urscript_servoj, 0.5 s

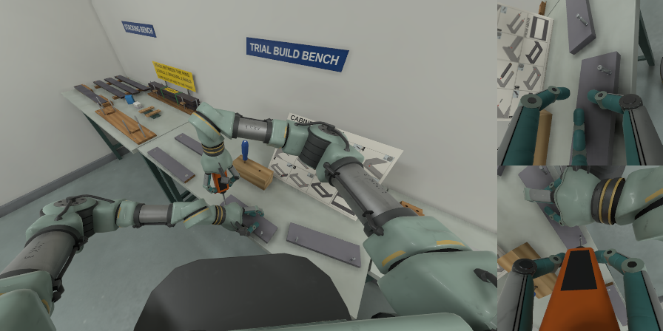R joints 83 3 -80 88 -142 124 141, 470 65 170, 1 -1 -100, 19 98 -1, 36, tips 0 -29 145, 28 14 145, -14 12 145. L joints 61 35 -100 115 -149 28 -105, 399 -55 35, 18 -80 -57, -91 10 -41, 31, tips 0 21 144, 23 -13 146, -19 -13 145. Torso joints 441. Base. Camera 104 -5 619, 70 -5 -71, -7 -100 0
servoj([1.4447, 0.0449, -1.3901, 1.5277, -2.4820, 2.1704, 2.4619]) # right
rq_move(191) # right
set_thumb([0.000, -0.029, 0.145]) # right
set_index([0.028, 0.014, 0.145]) # right
set_middle([-0.014, 0.012, 0.145]) # right
servoj([1.0691, 0.6027, -1.7525, 2.0112, -2.6074, 0.4845, -1.8313]) # left
rq_move(199) # left
set_thumb([0.000, 0.021, 0.144]) # left
set_index([0.023, -0.013, 0.146]) # left
set_middle([-0.019, -0.013, 0.145]) # left
set_torso([0.441])
set_base([0.000, 0.000, 0.0000])

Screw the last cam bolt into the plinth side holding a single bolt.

servoj([1.4775, 0.0571, -1.3908, 1.5355, -2.4500, 2.1755, 2.4051]) # right
rq_move(217) # right
set_thumb([0.000, 0.003, 0.127]) # right
set_index([-0.013, -0.007, 0.117]) # right
set_middle([0.019, -0.011, 0.114]) # right
servoj([1.1205, 0.6320, -1.7381, 2.0924, -2.5937, 0.5511, -1.8169]) # left
rq_move(169) # left
set_thumb([0.000, 0.031, 0.146]) # left
set_index([0.027, -0.016, 0.146]) # left
set_middle([-0.027, -0.016, 0.146]) # left
set_base([0.000, 0.000, 0.0001])
